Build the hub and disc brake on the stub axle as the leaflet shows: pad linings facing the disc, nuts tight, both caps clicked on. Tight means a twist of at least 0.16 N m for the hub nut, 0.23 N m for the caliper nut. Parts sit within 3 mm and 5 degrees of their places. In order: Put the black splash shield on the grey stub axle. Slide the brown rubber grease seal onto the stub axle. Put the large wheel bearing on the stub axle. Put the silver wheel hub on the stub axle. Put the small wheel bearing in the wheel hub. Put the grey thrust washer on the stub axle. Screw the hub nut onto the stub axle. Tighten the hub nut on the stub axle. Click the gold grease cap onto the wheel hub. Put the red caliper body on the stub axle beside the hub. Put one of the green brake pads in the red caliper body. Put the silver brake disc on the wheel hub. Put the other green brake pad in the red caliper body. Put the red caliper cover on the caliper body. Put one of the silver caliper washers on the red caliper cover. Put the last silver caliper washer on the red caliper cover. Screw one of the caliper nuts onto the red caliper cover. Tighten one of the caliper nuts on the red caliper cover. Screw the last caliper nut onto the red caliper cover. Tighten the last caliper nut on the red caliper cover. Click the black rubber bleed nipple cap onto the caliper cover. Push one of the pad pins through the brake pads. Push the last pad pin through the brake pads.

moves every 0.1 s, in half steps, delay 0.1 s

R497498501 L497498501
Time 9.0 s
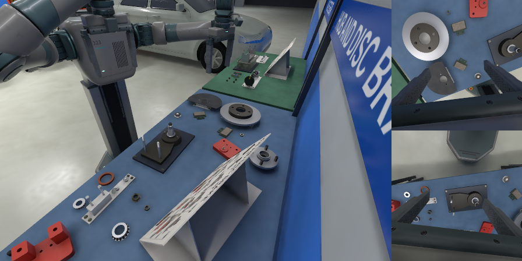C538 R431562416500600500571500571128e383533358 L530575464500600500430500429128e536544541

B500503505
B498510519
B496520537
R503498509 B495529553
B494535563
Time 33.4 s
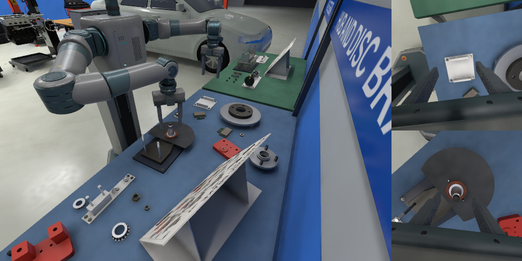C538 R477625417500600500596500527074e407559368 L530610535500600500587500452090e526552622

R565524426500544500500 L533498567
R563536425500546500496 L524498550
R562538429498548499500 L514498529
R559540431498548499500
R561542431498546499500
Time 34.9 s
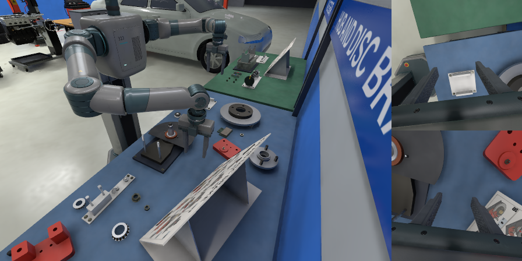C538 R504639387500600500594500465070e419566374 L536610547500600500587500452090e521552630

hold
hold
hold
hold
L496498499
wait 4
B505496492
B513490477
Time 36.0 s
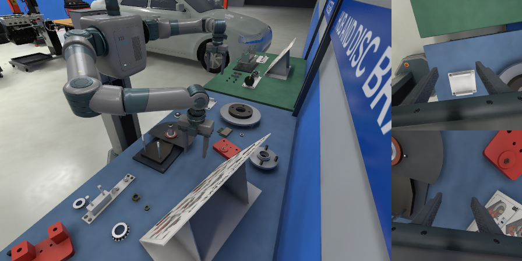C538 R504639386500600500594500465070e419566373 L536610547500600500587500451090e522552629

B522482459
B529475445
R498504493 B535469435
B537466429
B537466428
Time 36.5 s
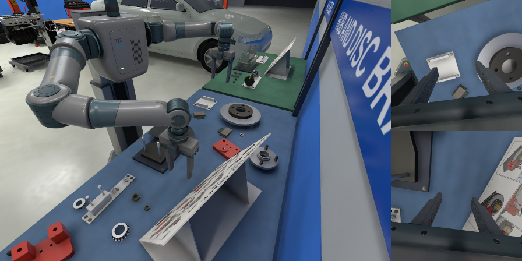C538 R483640351500600500586500449070e394566351 L543611503500600500578500437090e545552581

B535468431
B532472439
B525478451
L499498504 B517486467
B508494484
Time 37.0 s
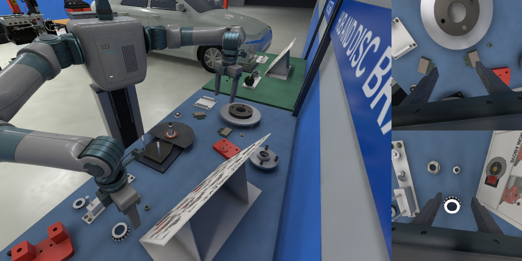C538 R448640314500600501574500432070e364566335 L539610450500600501563501422090e558552531

hold
hold
hold
hold
hold
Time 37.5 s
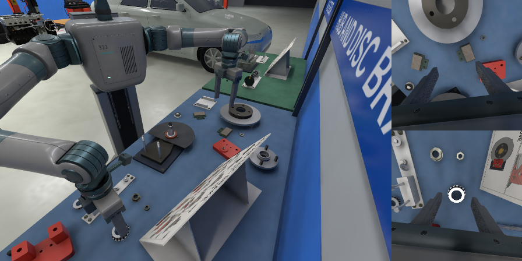C538 R446639313500600500572500431070e363566334 L539610448500600500561500421090e558552530

hold
hold
hold
hold
hold
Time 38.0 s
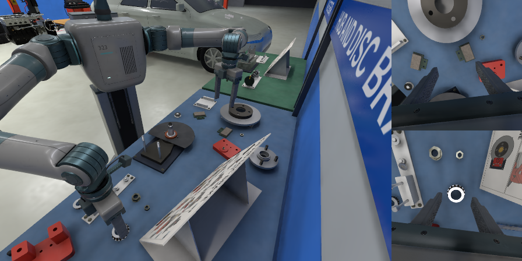C538 R446639313500600500572500431070e363566334 L539610447500600500561500421090e558552530

hold
R496518501
R493536502
R493554502
R494560500
R496552501
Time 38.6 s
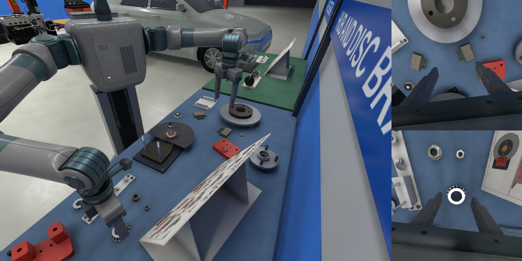C538 R445645312500600500572500431070e363570335 L539610447500600500561500421090e558552530

R497542501
hold
R499512502
hold
hold
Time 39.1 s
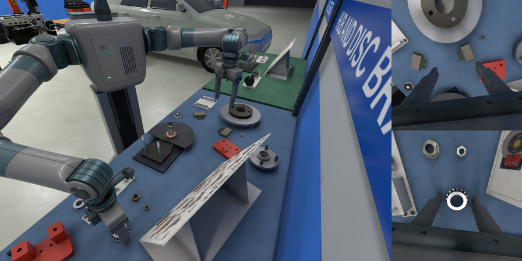C538 R445652312500600500573500431070e364573335 L539610447500600500561500421090e558552530

R497498501
R497498501500500500460
R497498501500500500460
R497498501500500500460
R497498501500500500490
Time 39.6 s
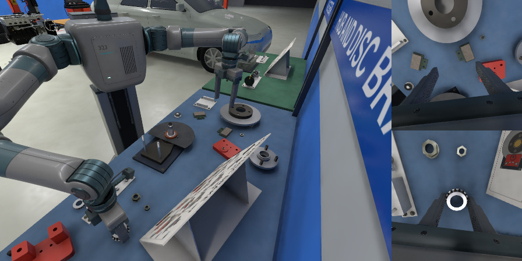C538 R445652313500600500573500431052e364573335 L539610447500600500561500421090e558552530

R497498501500500500490
R497498501500500500490
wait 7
R496498499
hold
hold
hold
hold
R507480511500498500500
R516464522500496500500
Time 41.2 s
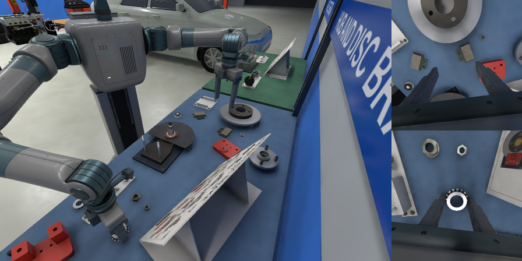C538 R445652312500600500573500431052e363572335 L539610447500600500561500421090e558552530

R539450544500490500500
R557448566500482500500
R576448585500476500500
R587450596500472500500
R592454602500468500500
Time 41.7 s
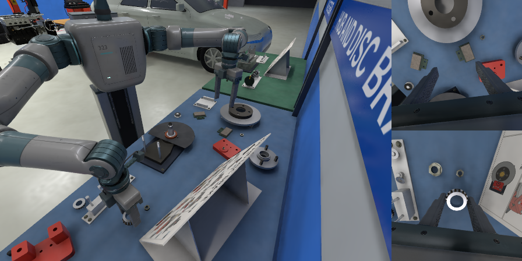C538 R456642324500600500580500440052e372569335 L539610447500600500561500421090e558552530

R592456606500466500500
R591456610500464500500
R586456615501462498500
R576456620501460498500
R566454625503460499500
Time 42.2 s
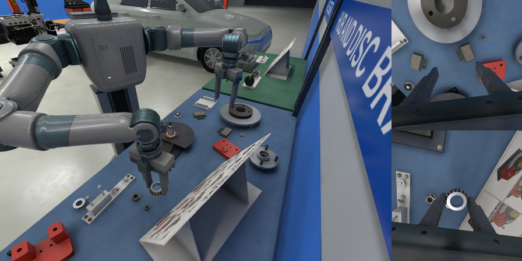C538 R474634345500600500592500461052e389566339 L539610447500600500561500421090e558552530

R551454631502460501500
R539454636502460501500
R523454639500458500500
R510454642500458500500
R495456643501460498500
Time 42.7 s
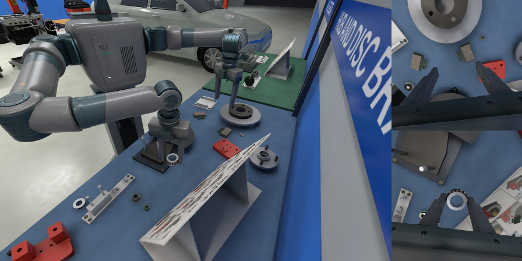C538 R483626372500600500599500488052e403562343 L539610447500600500561500421090e558552530

R483456641502462501500
R473458640502462501500
R467462640502464501500e549474526
R462468641502466501500e553482531
R460478641502468501500e560486538
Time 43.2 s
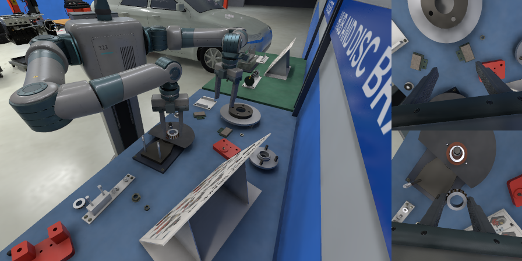C538 R479619399500600500599500513052e412557348 L539610447500600500561500421090e558552529

R463500631502472501500
R467528611500476500500
R479552575
R487566542
R493564517
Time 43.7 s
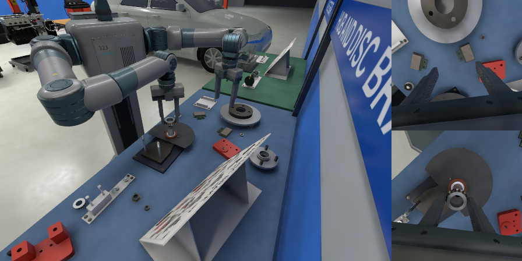C538 R474624419500600500596500528052e421561354 L539610447500600500561500421090e558553529

R494552505
R496530501
hold
hold
hold
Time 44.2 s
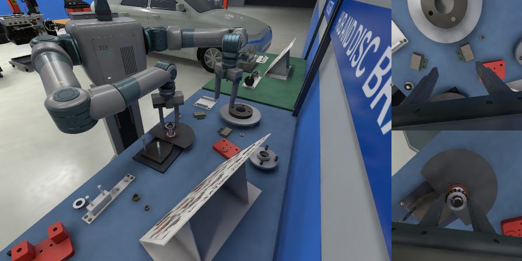C538 R474631420500600500596500528052e420566354 L539610447500600500561500421090e558553529

hold
R498500499
R500502500
R499504502
R499506502
R499510502
R497512501
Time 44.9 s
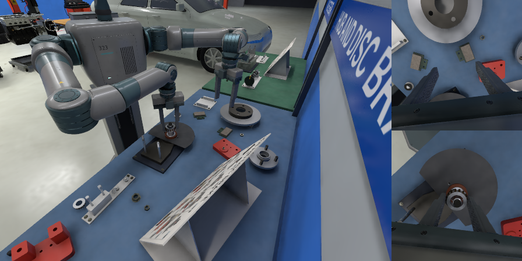C538 R474632420500600500596500528052e420566354 L539610447500600500561500421090e558553529

R497512501
R496512501
R498512499
R498512499
R498512499
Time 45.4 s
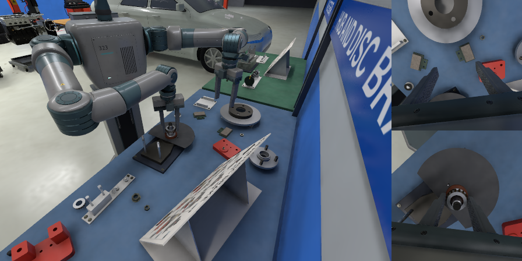C538 R474635420500600500596500528052e420568355 L539610447500600500561500421090e558553529

R497512501
R497512501
R497512501
R496512501
R496512499
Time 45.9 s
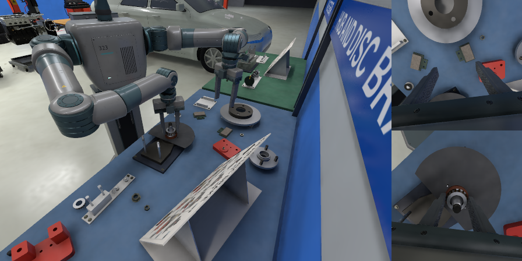C538 R475638420500600500596500528052e420570355 L539610447500600500561500421090e558553529

R496510499
hold
R497502501
hold
hold
R498498499
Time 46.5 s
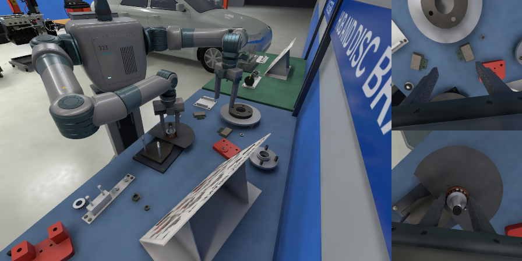C538 R474639420500600500596500528052e420571355 L539610447500600500561500421090e558553529

hold
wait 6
R497498501500500500514
hold
hold
hold
